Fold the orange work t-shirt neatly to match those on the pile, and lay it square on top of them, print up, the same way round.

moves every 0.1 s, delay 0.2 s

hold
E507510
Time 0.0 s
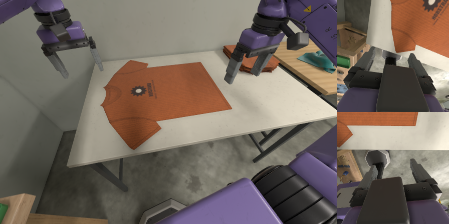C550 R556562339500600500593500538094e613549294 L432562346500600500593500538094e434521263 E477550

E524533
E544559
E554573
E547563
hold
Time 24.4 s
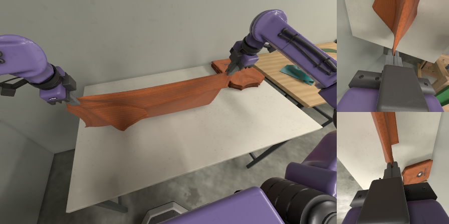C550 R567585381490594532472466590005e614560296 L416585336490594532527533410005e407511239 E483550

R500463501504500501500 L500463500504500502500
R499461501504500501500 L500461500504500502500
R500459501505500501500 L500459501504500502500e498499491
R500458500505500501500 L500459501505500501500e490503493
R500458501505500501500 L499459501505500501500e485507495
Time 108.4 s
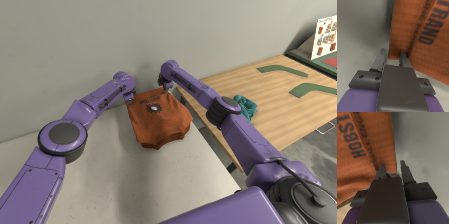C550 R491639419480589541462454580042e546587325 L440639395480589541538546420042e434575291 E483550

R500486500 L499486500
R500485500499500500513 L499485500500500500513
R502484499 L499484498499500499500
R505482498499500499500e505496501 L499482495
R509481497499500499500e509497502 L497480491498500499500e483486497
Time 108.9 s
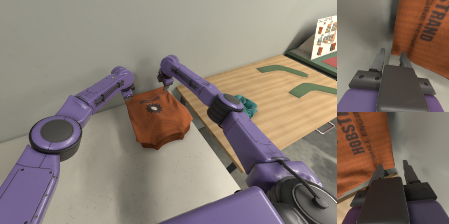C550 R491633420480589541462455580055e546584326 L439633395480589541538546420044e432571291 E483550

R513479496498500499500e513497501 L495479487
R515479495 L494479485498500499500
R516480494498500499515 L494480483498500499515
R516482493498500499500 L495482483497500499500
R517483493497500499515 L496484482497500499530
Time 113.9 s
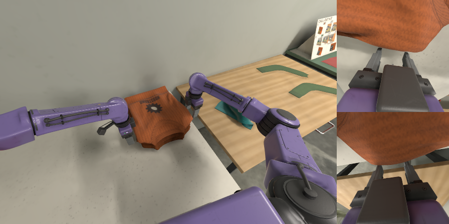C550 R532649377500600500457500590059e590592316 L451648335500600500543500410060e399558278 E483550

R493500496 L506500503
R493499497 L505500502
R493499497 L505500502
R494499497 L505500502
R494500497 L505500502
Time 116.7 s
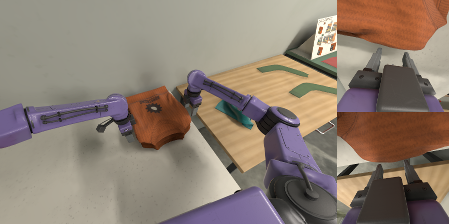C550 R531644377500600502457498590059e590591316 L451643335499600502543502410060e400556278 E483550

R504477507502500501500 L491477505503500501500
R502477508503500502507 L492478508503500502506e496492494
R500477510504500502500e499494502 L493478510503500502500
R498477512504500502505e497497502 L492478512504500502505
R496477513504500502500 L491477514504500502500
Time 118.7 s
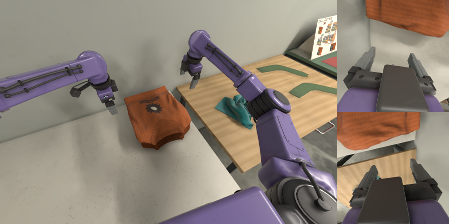C550 R524608398491598519457479588094e578578324 L436608355491598519543521412094e399544273 E483550

hold
L500501500
R500500500
hold
L500500500
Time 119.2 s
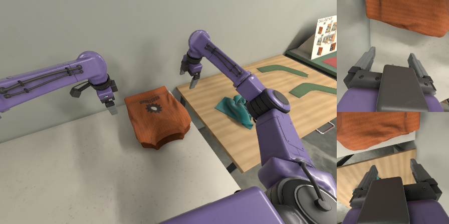C550 R524608398491598519457479588094e578578324 L436609355491598519543521412094e400544273 E483550

hold
hold
hold
hold
hold
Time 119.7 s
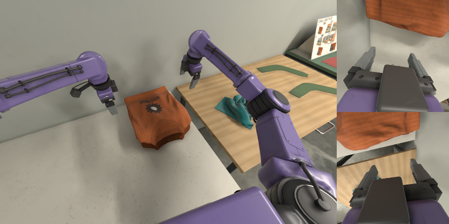C550 R524608398491598519457479588094e578578324 L436609355491598519543521412094e400544273 E483550

done
